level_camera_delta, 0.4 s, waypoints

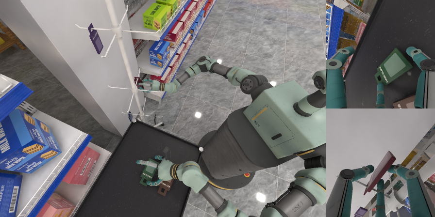R -176 861 706, -98 5 18, -18 5 -98, 36, tips 0 -26 147, 22 13 147, -22 13 147. L -78 783 112, -79 59 19, 51 44 74, 130, tips 0 73 147, 64 -37 147, -63 -37 147. Camera 1678, -1 87 50, 100 1 0

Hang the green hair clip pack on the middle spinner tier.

R500499500501501500499t500500500i500501500m500499500 L500504500498499500475t500487500i488507500m511507500
